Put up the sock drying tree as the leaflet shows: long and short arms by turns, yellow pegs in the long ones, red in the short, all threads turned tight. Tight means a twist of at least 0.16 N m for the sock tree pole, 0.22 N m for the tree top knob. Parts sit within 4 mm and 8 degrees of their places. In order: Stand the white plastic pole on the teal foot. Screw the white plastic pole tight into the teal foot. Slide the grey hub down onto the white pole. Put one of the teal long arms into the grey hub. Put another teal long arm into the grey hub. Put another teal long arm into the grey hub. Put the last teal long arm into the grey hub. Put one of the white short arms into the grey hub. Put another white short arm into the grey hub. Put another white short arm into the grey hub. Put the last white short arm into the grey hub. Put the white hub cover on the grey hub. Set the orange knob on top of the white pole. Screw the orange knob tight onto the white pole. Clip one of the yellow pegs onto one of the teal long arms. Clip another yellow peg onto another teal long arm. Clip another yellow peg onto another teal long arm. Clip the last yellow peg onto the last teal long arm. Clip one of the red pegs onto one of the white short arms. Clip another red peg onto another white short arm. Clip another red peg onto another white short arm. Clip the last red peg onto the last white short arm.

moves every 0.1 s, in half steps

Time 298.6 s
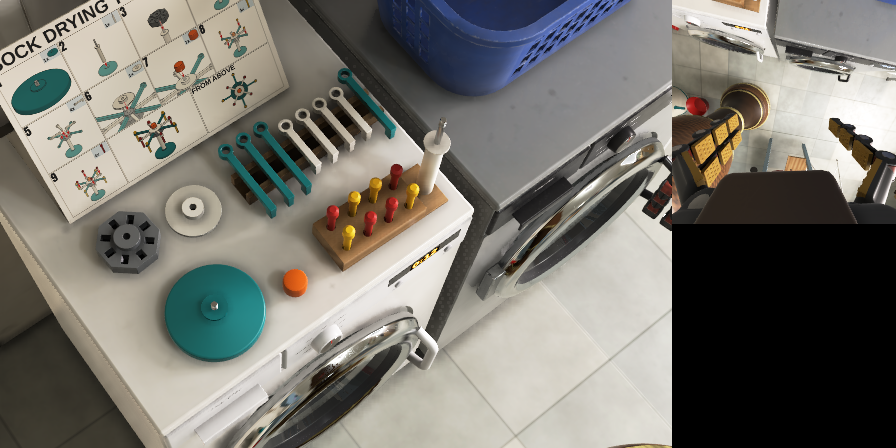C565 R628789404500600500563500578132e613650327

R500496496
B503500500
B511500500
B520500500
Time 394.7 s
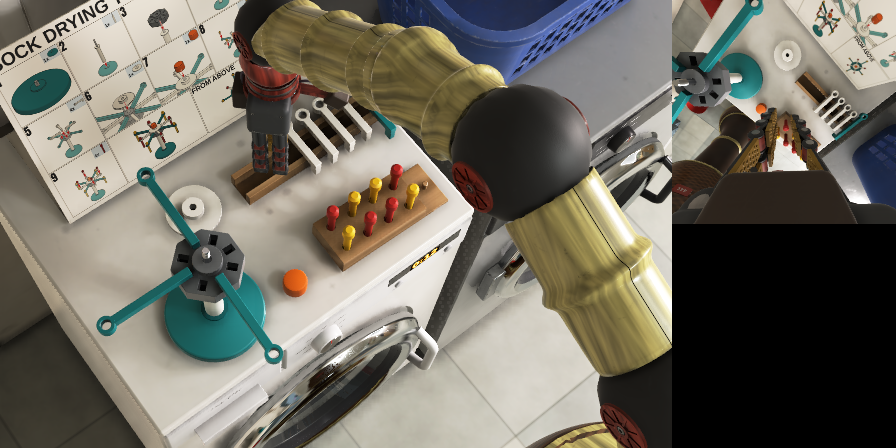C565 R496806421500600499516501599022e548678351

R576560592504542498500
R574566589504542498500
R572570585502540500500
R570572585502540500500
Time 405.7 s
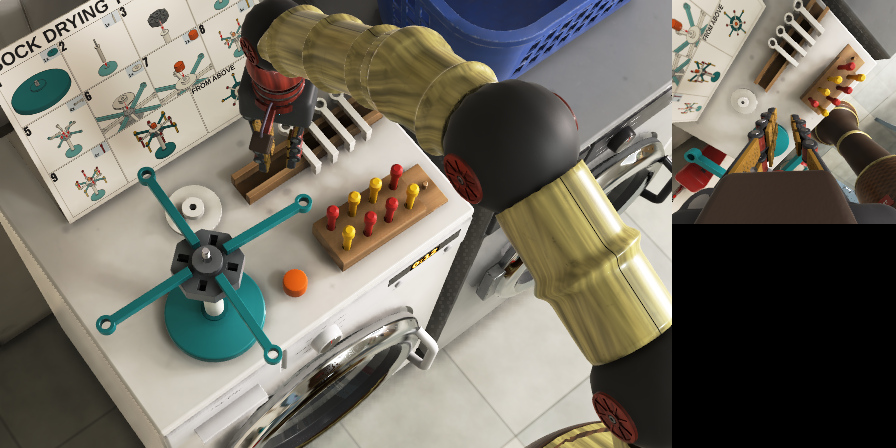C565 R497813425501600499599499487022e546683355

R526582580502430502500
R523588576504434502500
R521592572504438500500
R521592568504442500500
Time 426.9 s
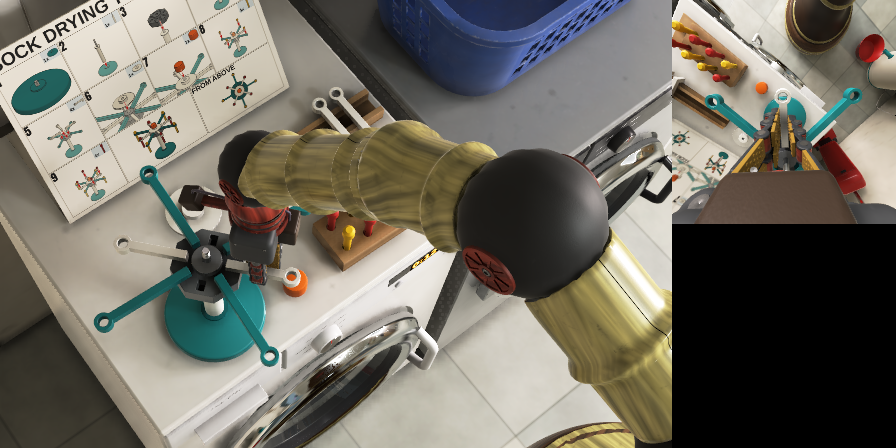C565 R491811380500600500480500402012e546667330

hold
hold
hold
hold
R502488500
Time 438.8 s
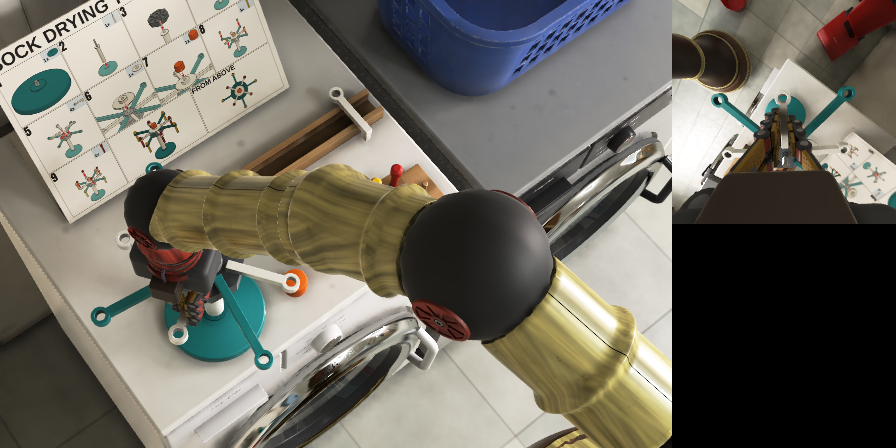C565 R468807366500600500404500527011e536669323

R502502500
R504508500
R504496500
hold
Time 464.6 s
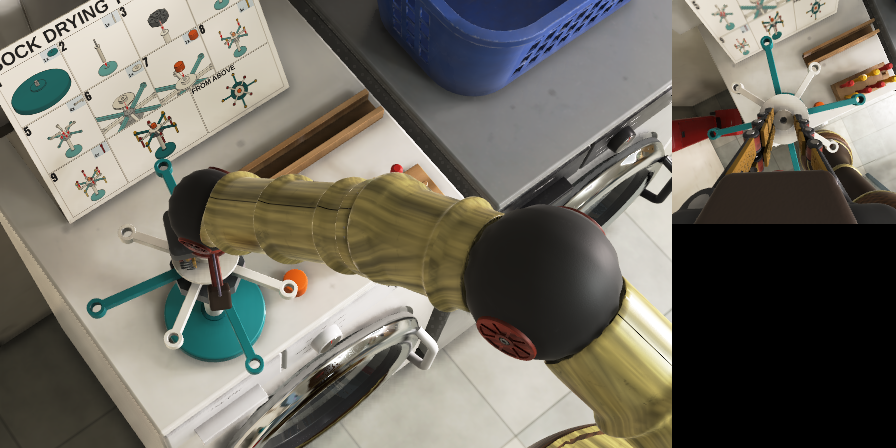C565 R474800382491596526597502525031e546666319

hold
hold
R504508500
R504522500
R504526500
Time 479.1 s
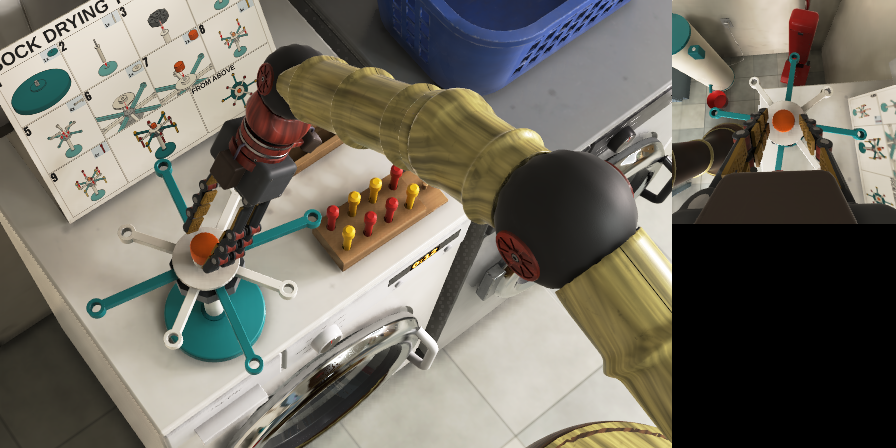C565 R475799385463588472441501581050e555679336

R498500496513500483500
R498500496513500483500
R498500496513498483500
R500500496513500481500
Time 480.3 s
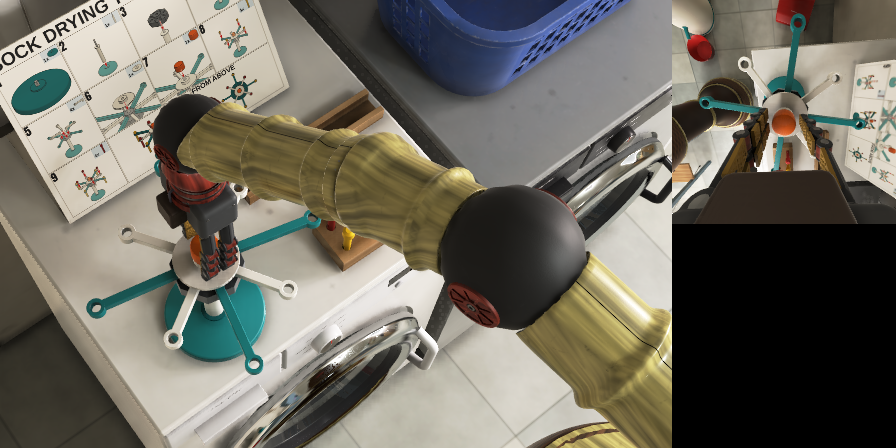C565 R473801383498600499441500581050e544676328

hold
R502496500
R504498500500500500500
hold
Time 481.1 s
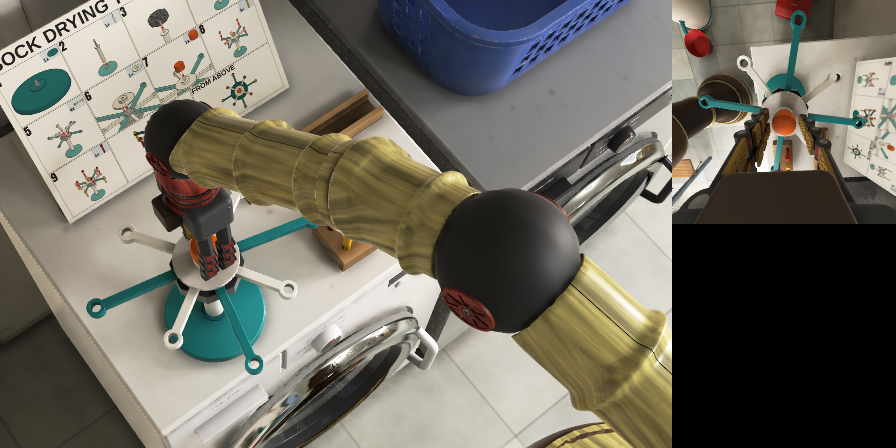C565 R473801383500600500441500581045e543677327

hold
hold
R504496500500480500500
R504496500500438500500
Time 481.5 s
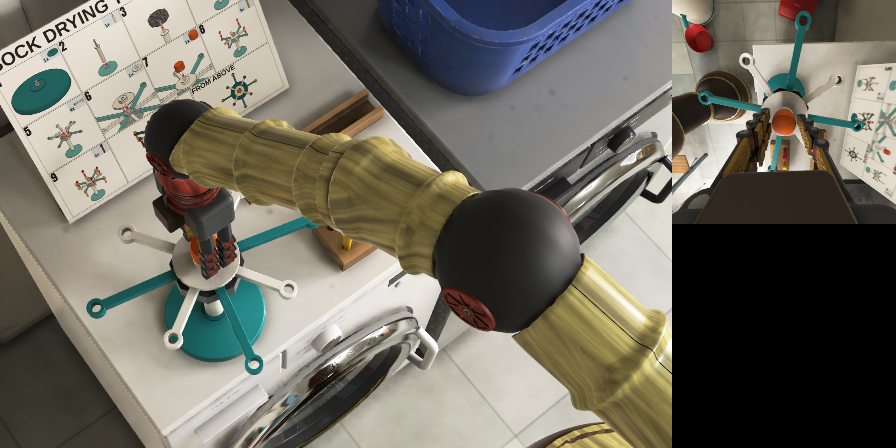C565 R473801383500600500433500574044e543677327

R504496500500404500500
R504498500500390500500
R504498500498388500500
R504498500498388500500
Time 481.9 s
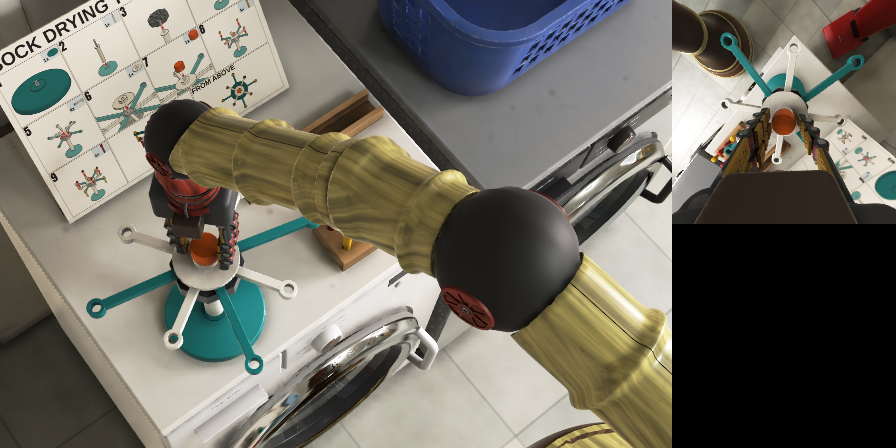C565 R473801383501600500401500515044e543676327

R504496500500390502500
R504496498500390502500
R504496498500410500486
R504496500500450500500
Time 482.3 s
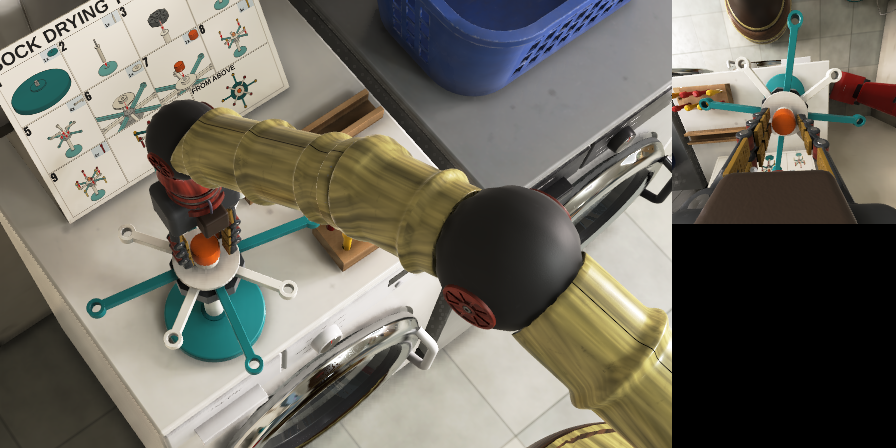C565 R473801383500600501420501440044e543676327

Re494516506
hold
hold
hold
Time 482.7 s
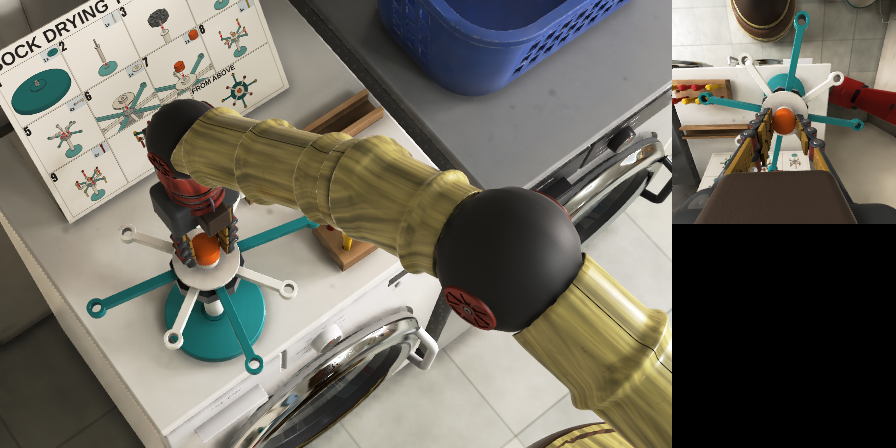C565 R473801383500600500421500438036e543676327

hold
hold
R504498500500500500492
hold
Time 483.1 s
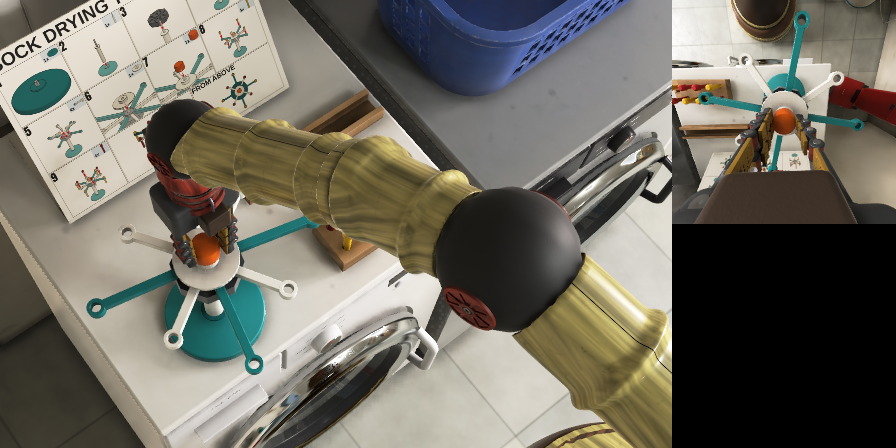C565 R473801383500600500421500438035e543676327

R504498498500522500500
R504500500500570500500
R504500500500608500500
R504500500500622500500
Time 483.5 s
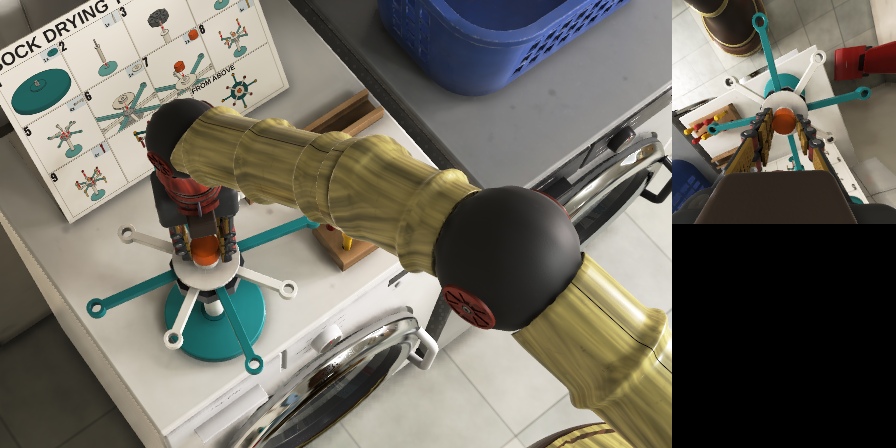C565 R473801384500600500401500487035e543676327

R504500498500624500500
R504500498500626500500
R504500500500626500500
R502500500500624500500
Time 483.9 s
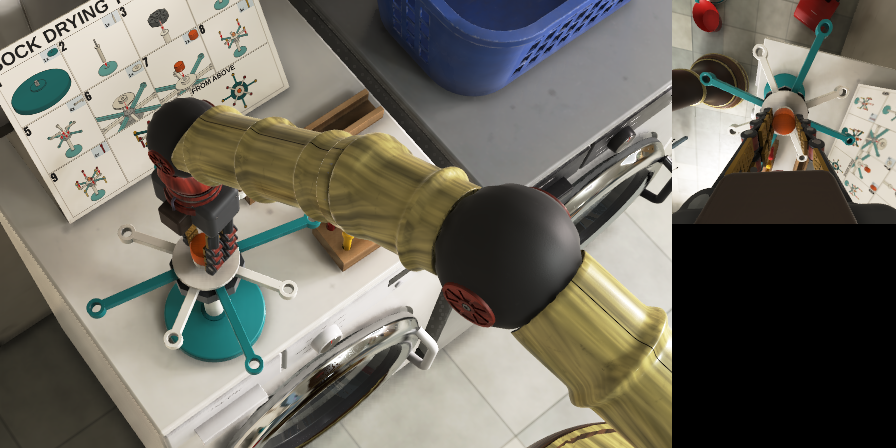C565 R473801384500600500428500570035e543676328

R502500498502624498500
R502500498502624498500
R502500500500626500500
R504500500500626500500
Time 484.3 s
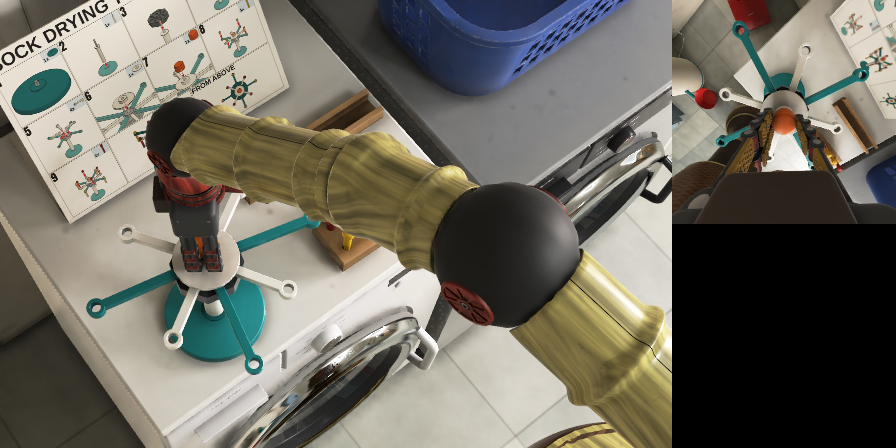C565 R473801383500600500498500600035e542676328

R502500500502624500500
R502500500502624500500
R502500500502626500500
R502500500502626498500
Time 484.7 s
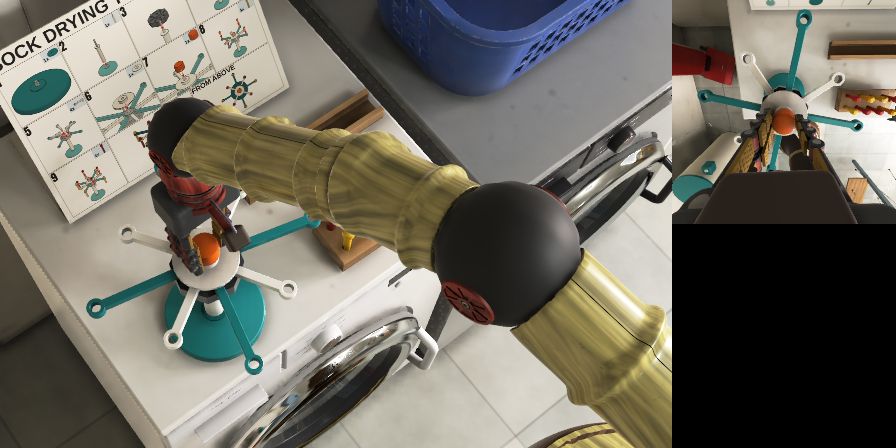C565 R473801383500600499584501554035e542675328

R504500500502624498500
R504500500502624498500
R504500500500624498500
R504500500500624498500
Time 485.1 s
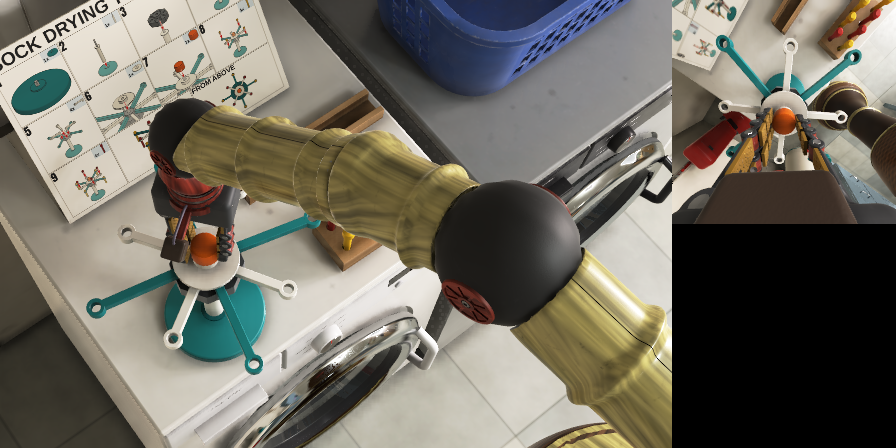C565 R473801383499600500595501469035e543675328

R504500500500626498500
R504500500500626498500
R504500500500624498500
R504500500500624498500
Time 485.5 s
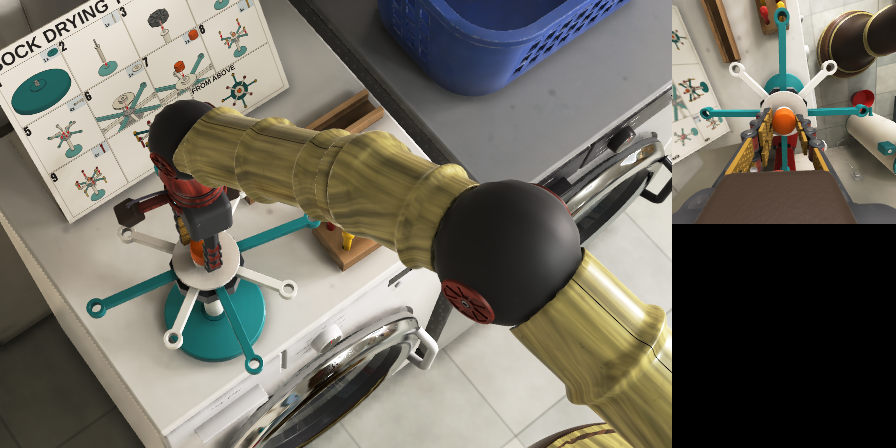C565 R473801383499600500535501406035e542675328

R504500500500624498500
R504500500498626498500
R504500500498602498500
R504500500500556500500
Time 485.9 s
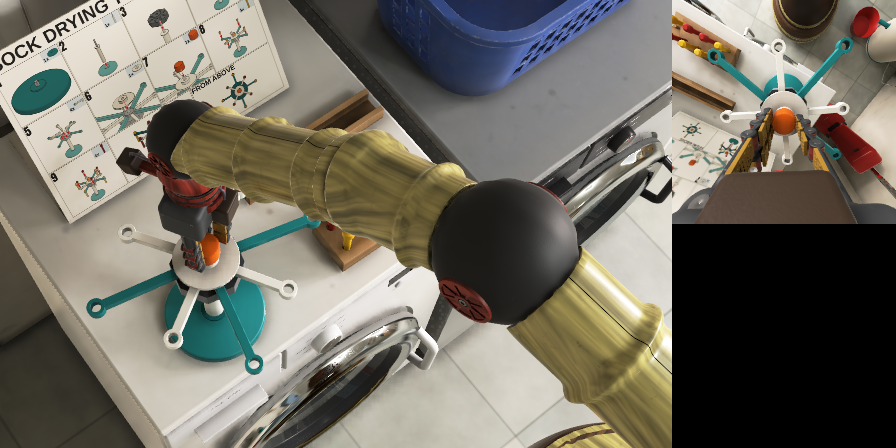C565 R473801383500600500459500409035e542674328

Re500530500
Re500530500
Re498528500
hold
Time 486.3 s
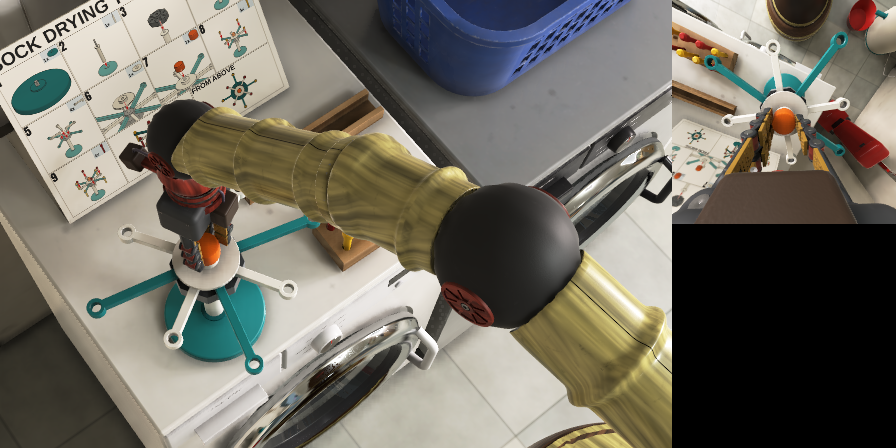C565 R473801383500600500456500410035e543676328

R504500500500500500500
R504500500500500500510
R504500500500500500509
hold
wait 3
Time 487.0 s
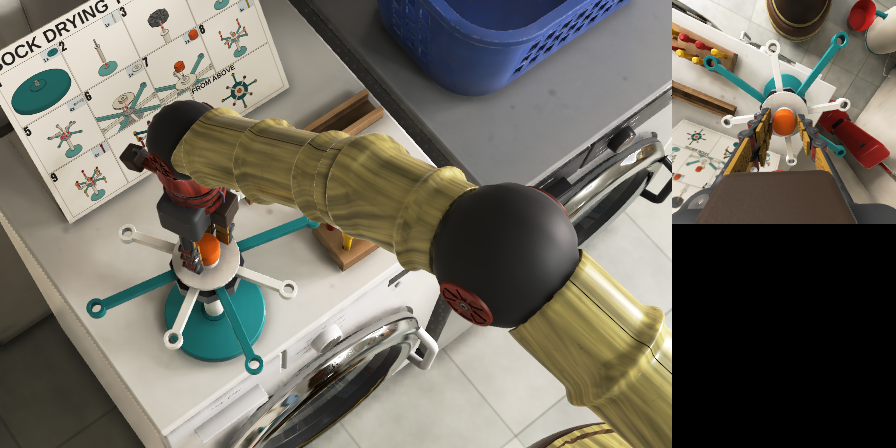C565 R473802384500600500456500410044e542676328

hold
hold
R504496498500476500500
R502496498500430500500
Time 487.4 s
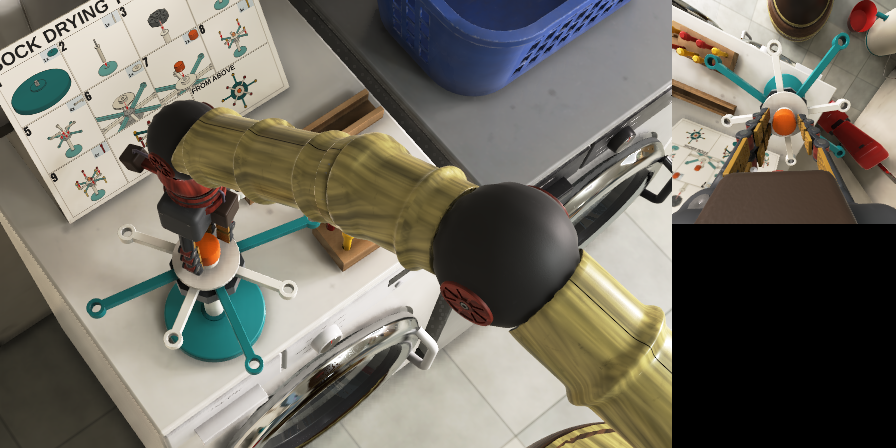C565 R473802384500600500457500410044e543676328

R502496500500392500500
R502496500498378500500
R504496500498376500500
R504496500498376502500
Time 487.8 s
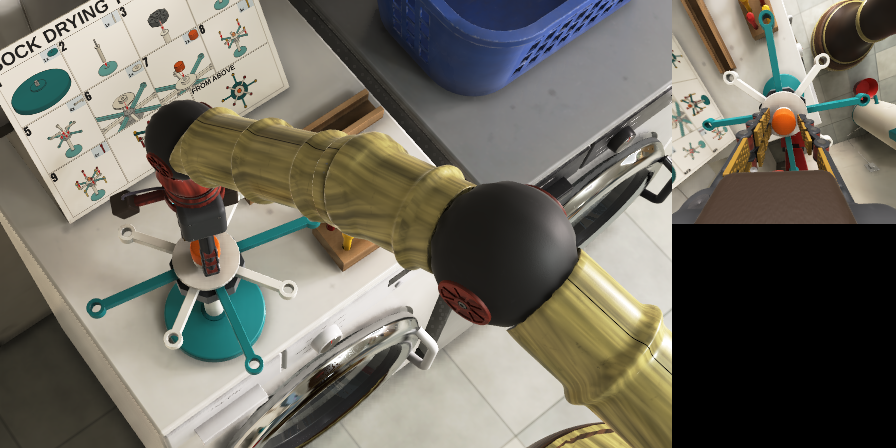C565 R473802383500600500542500409044e542675328

R504496500500376502500
R504496500500376502500
R502496500500376500500
R502496500500376500500
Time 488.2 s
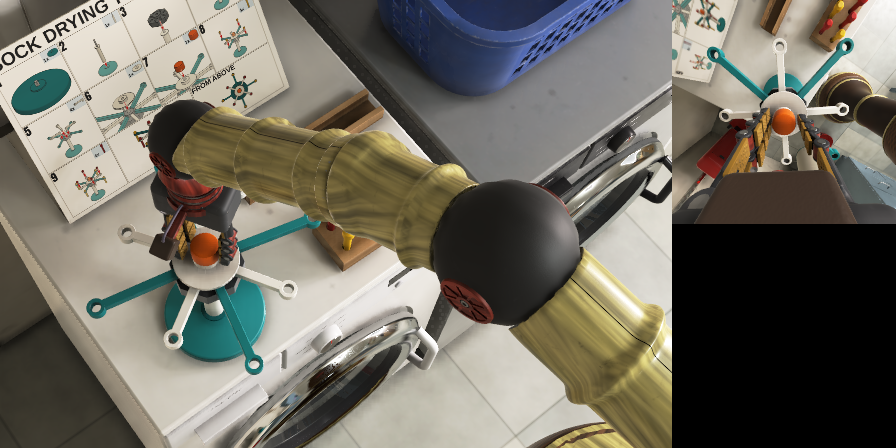C565 R473802383500600500594500465044e542675328

R502498500500376500500
R504498500498376500500
R504498500498376500500
R504496500500376500500
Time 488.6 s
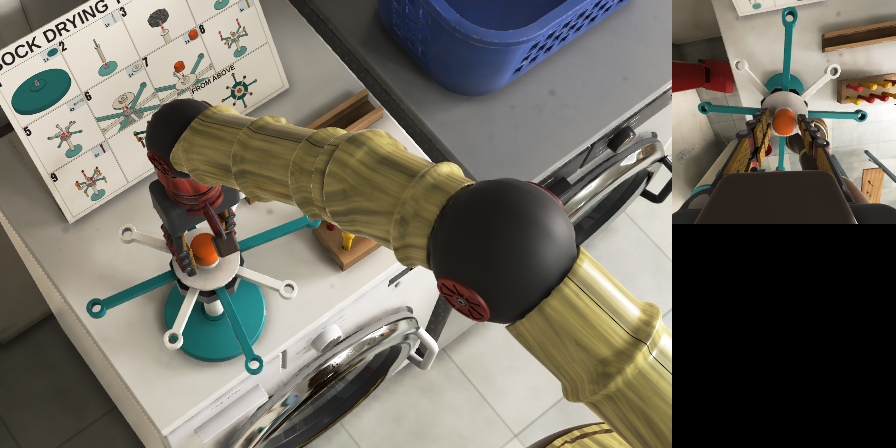C565 R473802383500600500579500561044e542675328

R504496500500376500500
R504496498500376500500
R504496498500376500500
R502496500500376502500
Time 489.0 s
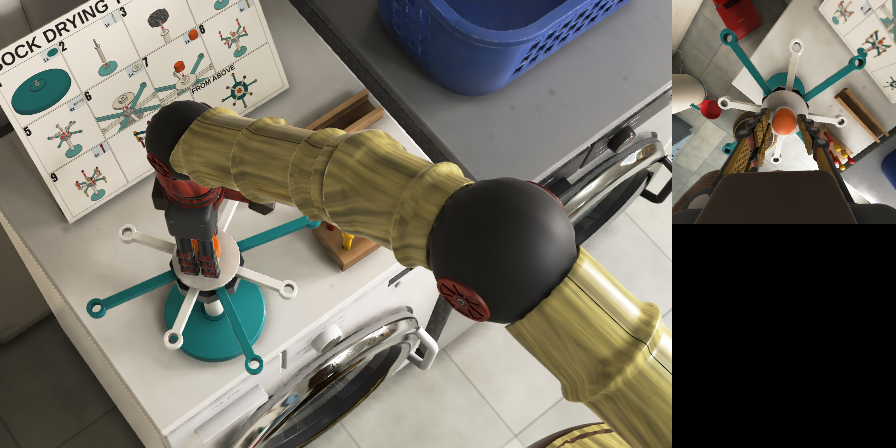C565 R473802383501600500513500599044e542674328

R502496502498376502500
R504496500498376500500
R504496500500376500500
R502496500500376502500
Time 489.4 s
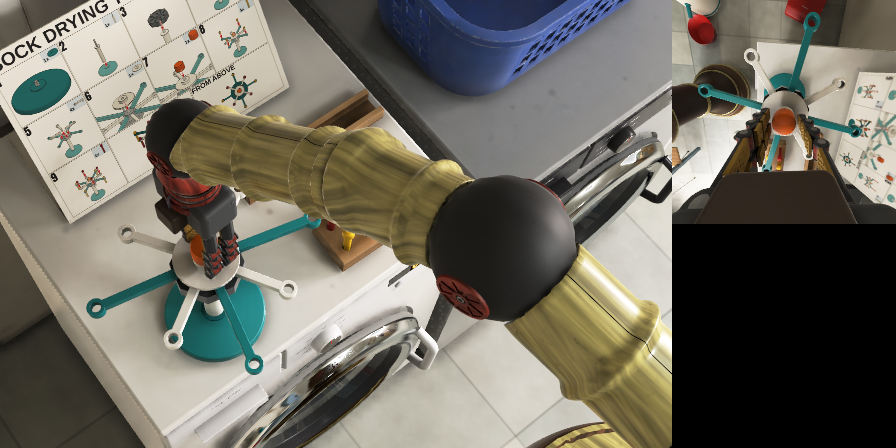C565 R473802383500600500423500564044e542674328

R502496498500376502500
R504496498500376500500
R504496500500376500500
R504498500500376500500
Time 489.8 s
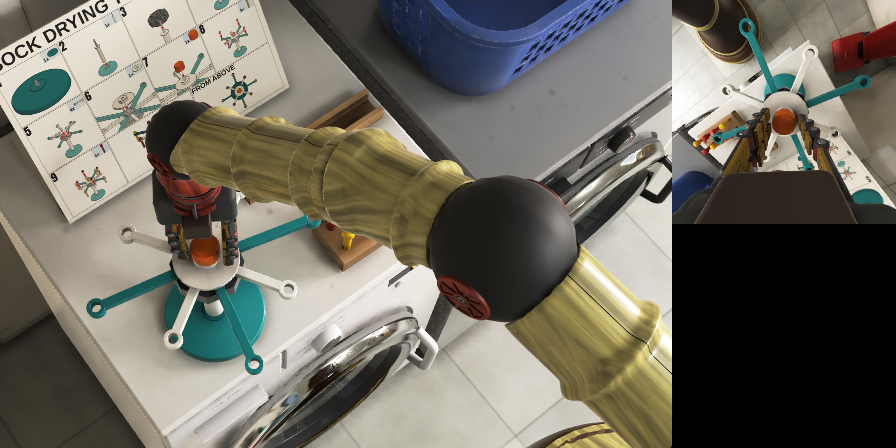C565 R473801383500600500402500480044e542674328

R504498500500400500486
R504496498500446500500
Re504534498
Re504536498
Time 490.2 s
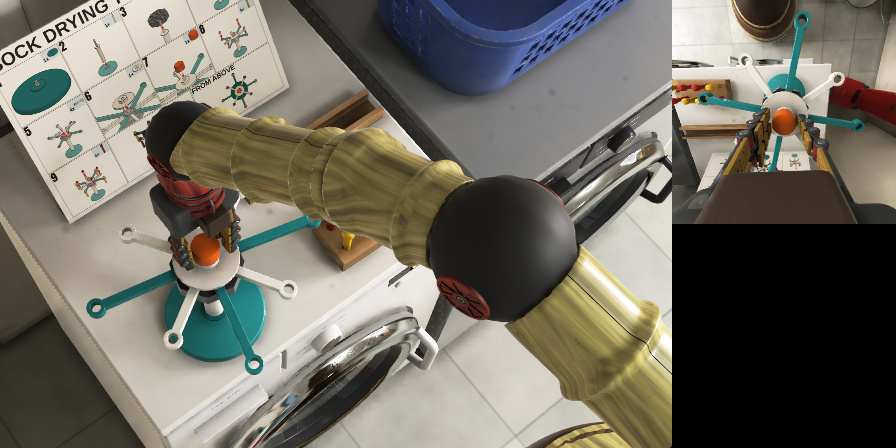C565 R473801383500600501422501438042e542674328

Re502532500
Re500528502
Re500530500
Re500530500
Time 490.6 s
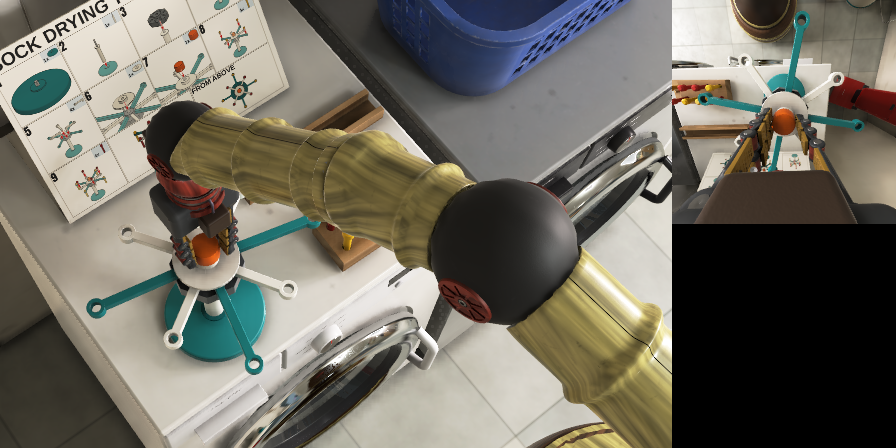C565 R473801383500600501421501438036e542674328

R504498500500522500490
R504500500500568500500
R504500500500608500500
R504500500500622500500
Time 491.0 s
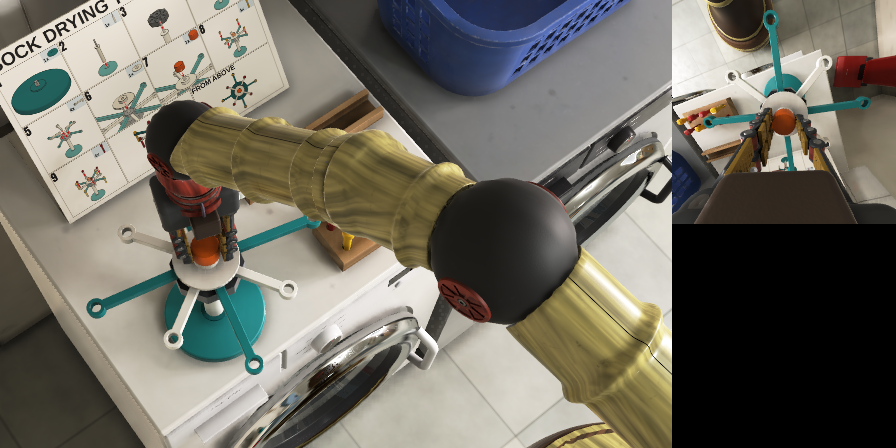C565 R473801383500600500403500476036e542674328

R504500500500624500500
R504500500500626500500
R504500500500626500500
R504500500500624500500
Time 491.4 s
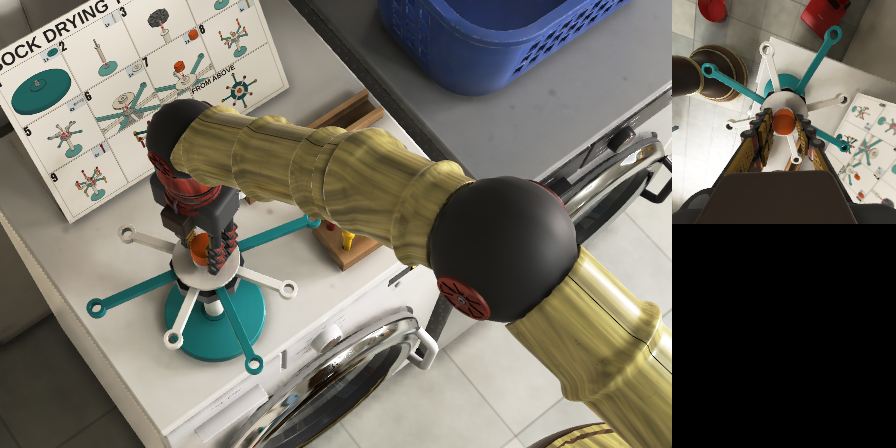C565 R473801383500600500421500561036e542674328

R504500500500624498500
R504500500500626498500
R504500498502626498500
R504500498502624498500
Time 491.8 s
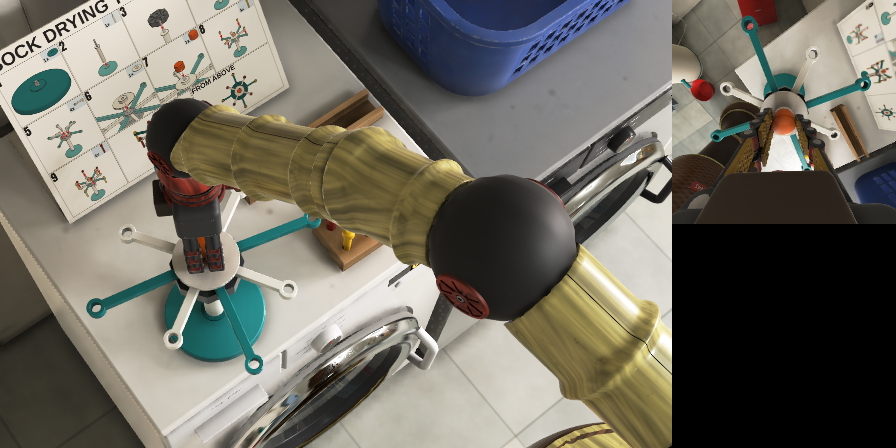C565 R473802383500600500499500600036e542674329

R504500498500624500500
R504500500500624500500
R504500498500624500500
R504500498500624500500
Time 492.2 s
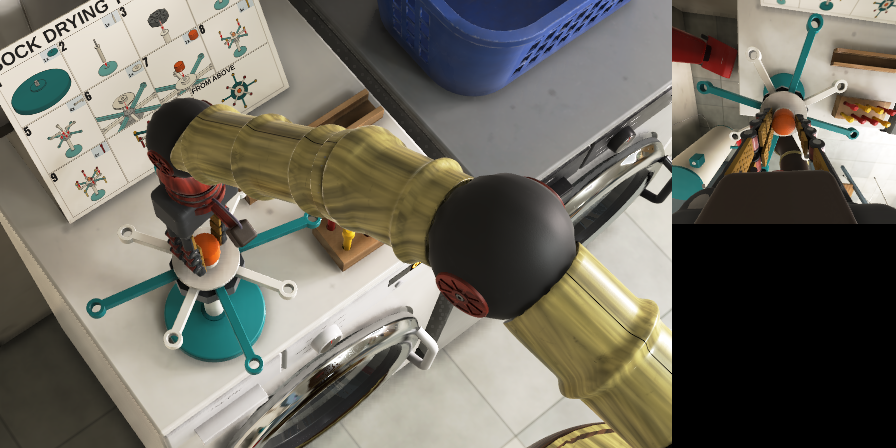C565 R473802384500600500577500564036e541674329

R504500498502626500500
R504500498500626498500
R502500498500624498500
R502500498500624498500
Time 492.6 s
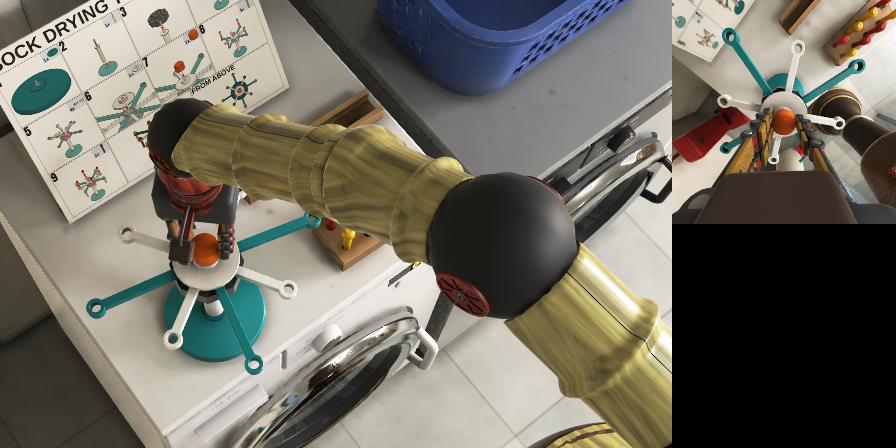C565 R473802384500600500598500479036e541674329

R502500498500624500500
R502500500500624500500
R502500500500624498500
R502500500500624498500
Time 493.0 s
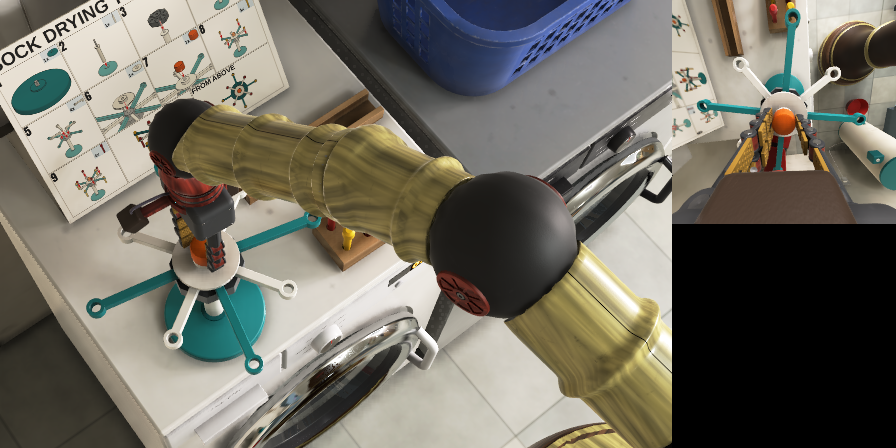C565 R473802383500600500545500411036e541673329

R502500500500624498500
R502500500502624500500
R502500500502602500500
R502500500500556500500
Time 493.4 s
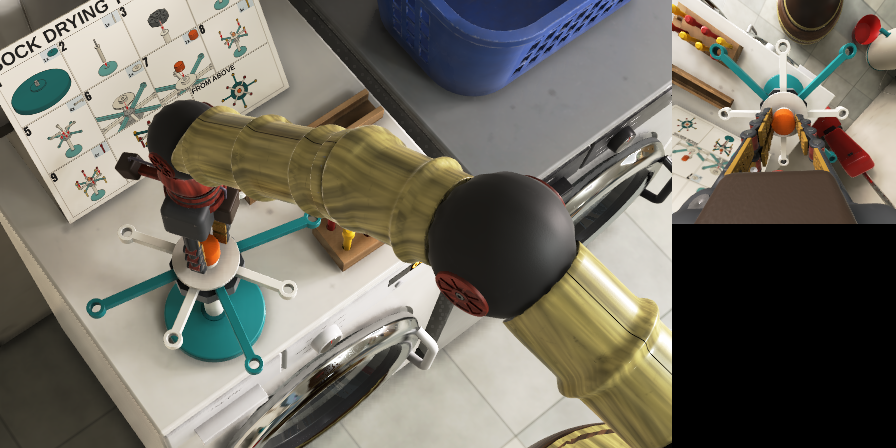C565 R473802383500600500470500405036e541673329

hold
hold
R504496500500500500500
hold
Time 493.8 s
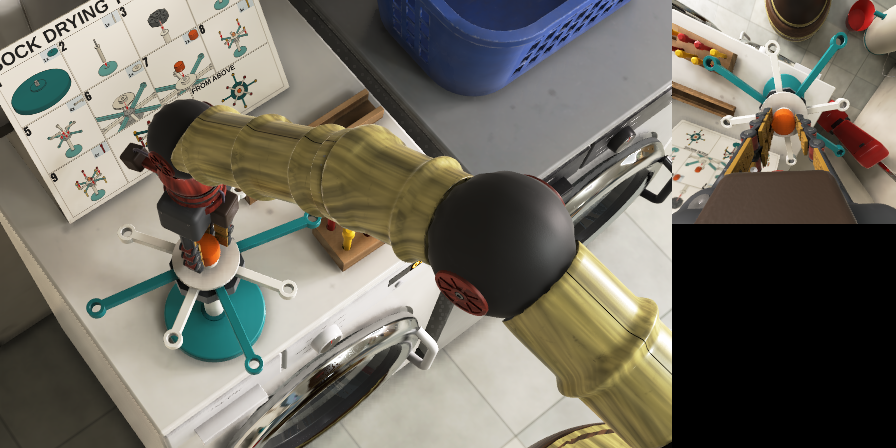C565 R473802383500600500456500410036e541673329

hold
hold
R502496500500500500510
R502496500500500500508
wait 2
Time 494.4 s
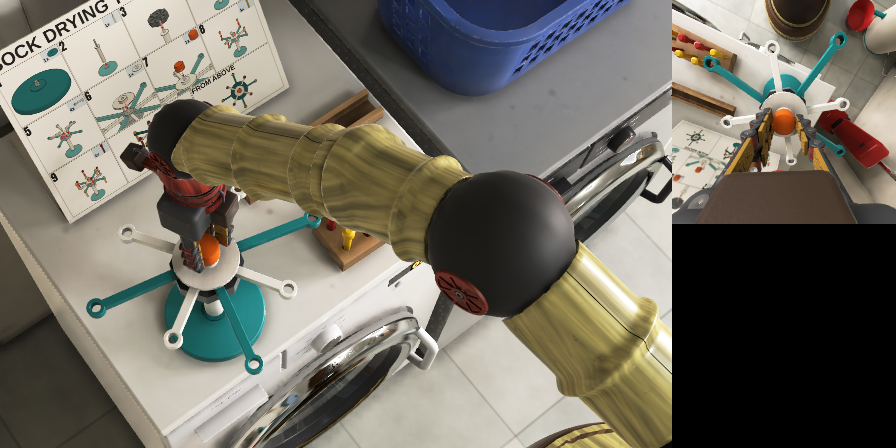C565 R473802383500600500456500410036e541673329

hold
hold
R504498500500498500500
R504498500500462500500
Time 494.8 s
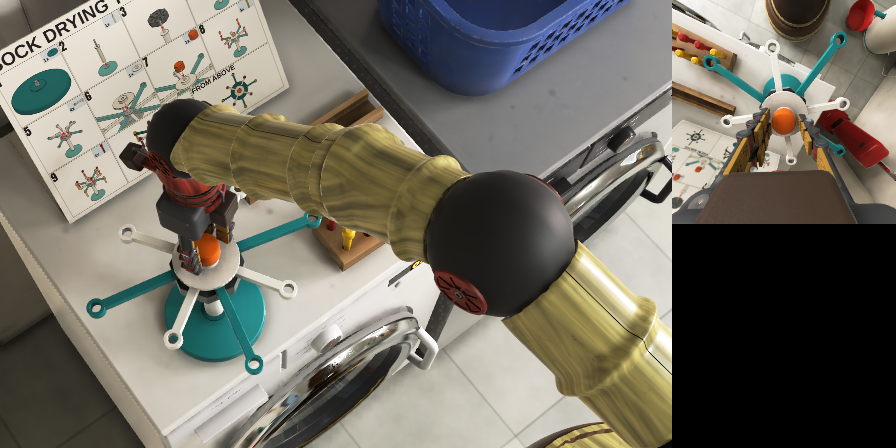C565 R473802383500600500456500410044e541673329

R504500500500414500500
R504498500500384500500
R504498498500378502500
R502496498500376502500
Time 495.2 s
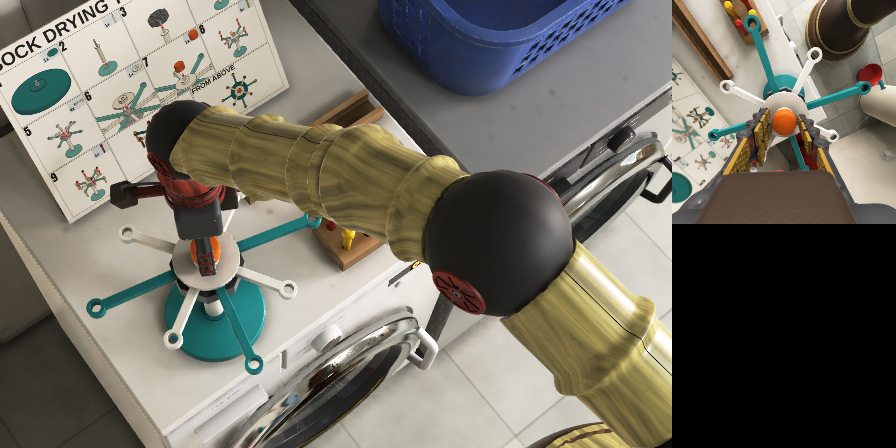C565 R473802383500600500527500404044e541673329

R504496500500376500500
R504496500500376500500
R504498500498376500500
R504498500498376500500
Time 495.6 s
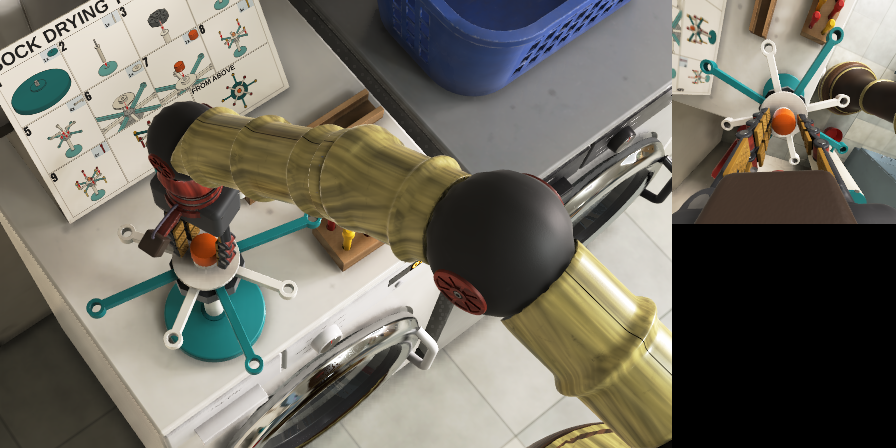C565 R473802383500600500592500461044e541673329

R502496500500376500500
R502496500500376502500
R504496500498376502500
R504496500498376500500
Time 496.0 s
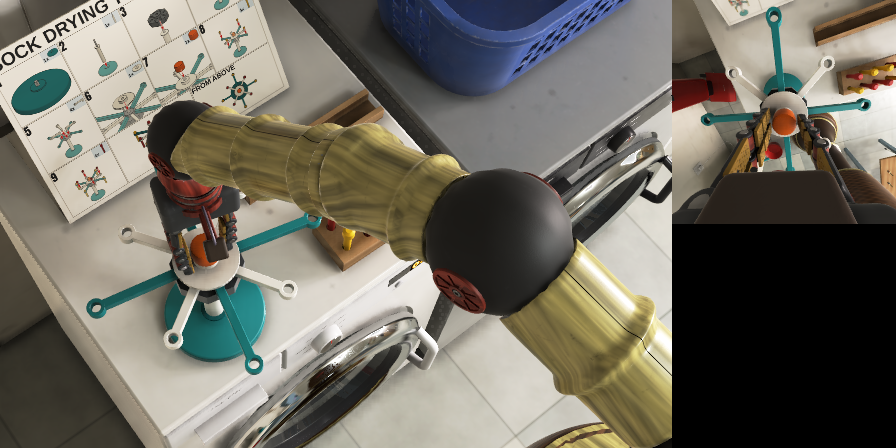C565 R473802383500600500588500548044e541673329

R502496500500376500500
R502496500500376500500
R504496500500376500500
R504496500500376502500
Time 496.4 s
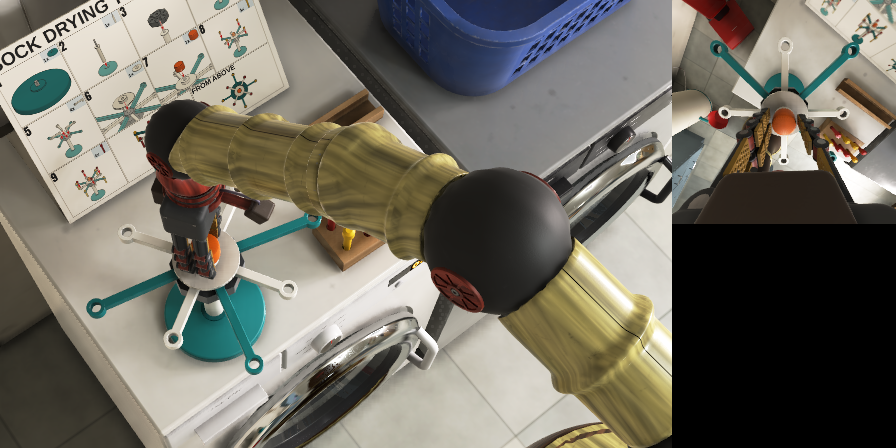C565 R473802383501600500518500598044e541673329

R504496500500376502500
R504496500500376500500
R502496500500376500500
R502498500498376500500
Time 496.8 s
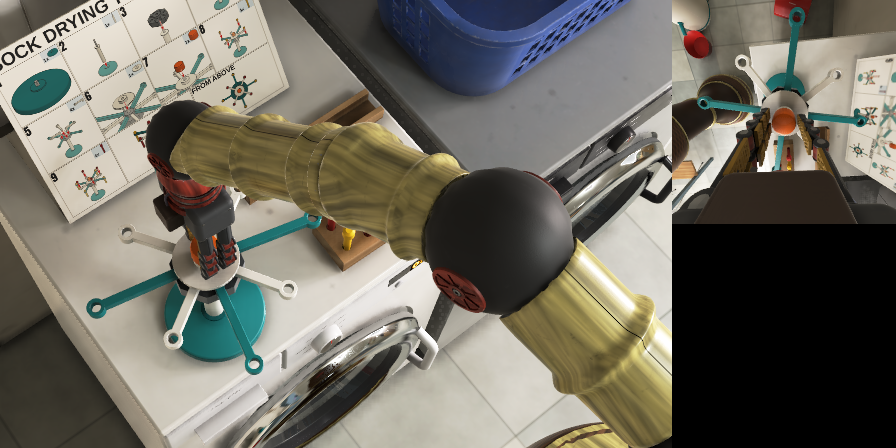C565 R473802383500600500443500582044e541672329

R504498500498376500500
R504498498500376502500
R504496498500376502500
R504496498500376500500
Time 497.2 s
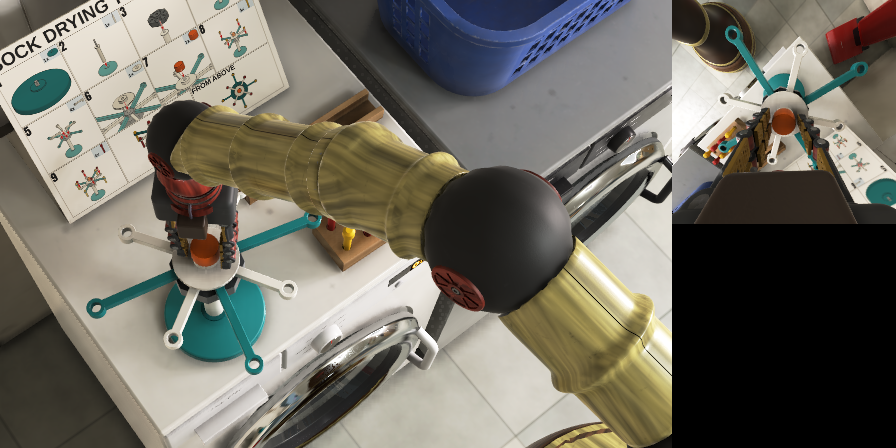C565 R473802383500600500400500495044e541672329

R504496500500378500486
R502498500500412500500
R502496500500460500500
hold
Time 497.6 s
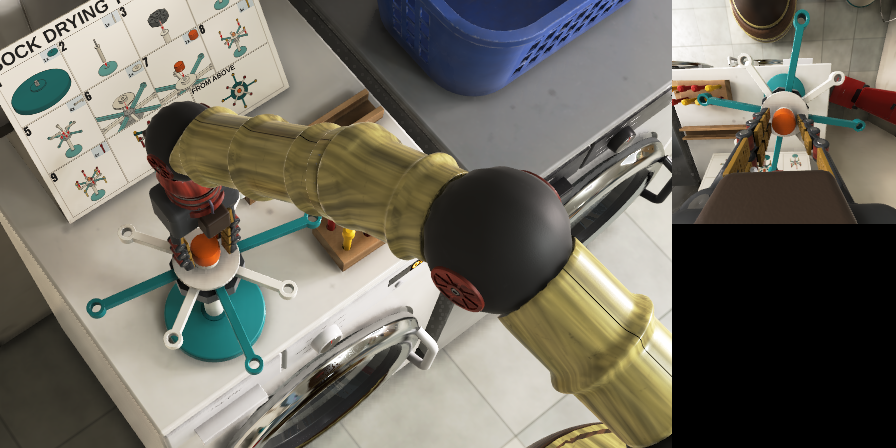C565 R473802383500600501421501439044e540672329

R504496500
hold
hold
hold
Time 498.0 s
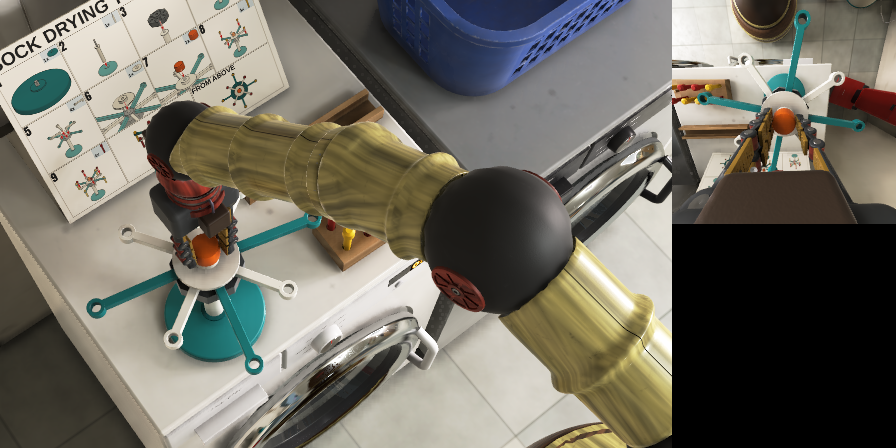C565 R473802383500600501422501438036e540672329

R504498500500502500492
R504498500500536500500
R504500500500584500500
R504500498500614500500
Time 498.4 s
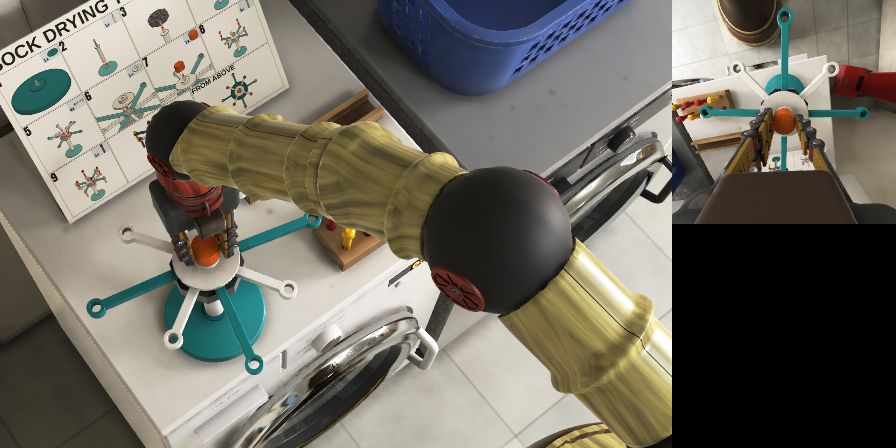C565 R473802384500600500408500462035e540672329

R504500498500624500500
R504500500500624500500
R504500500500624500500
R502500498500624500500
